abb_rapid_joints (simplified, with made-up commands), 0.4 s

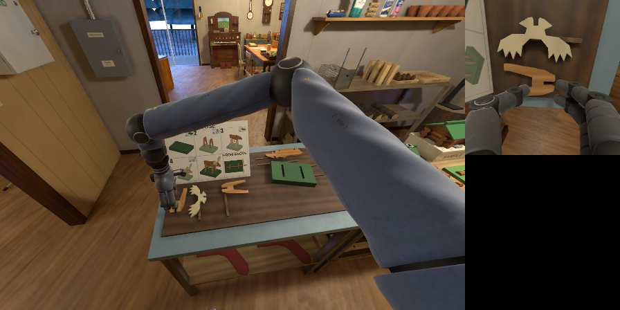R joints 99 -14 -103 97 -74 7 3, 517 338 81, 0 -1 -100, -95 -31 0, 46, tips 0 -35 176, 15 34 178, -15 33 178. Torso joints 725. Base. Head 9 41. Camera 140 15 699, 74 12 -66, 16 -99 0
MoveAbsJ [99.2,-13.9,-103.3,97.4,-73.8,6.8,3.4], v10, fine, tool0;
g_MoveTo 46.0;
Set_thumb [0.0,-35.1,176.4];
Set_index [15.2,33.7,177.9];
Set_middle [-15.2,33.2,177.9];
Set_torso [724.7];
Set_base [0.0,0.0,0.0];
Set_head [9.1,40.8];

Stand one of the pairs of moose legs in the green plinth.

MoveAbsJ [99.6,-14.1,-104.5,97.7,-72.4,7.0,3.8], v20, fine, tool0;
g_MoveTo 45.7;
Set_thumb [0.0,-34.8,176.4];
Set_index [15.2,33.9,177.9];
Set_middle [-15.2,33.0,177.9];
Set_base [0.0,0.1,0.1];
Set_head [9.0,40.8];
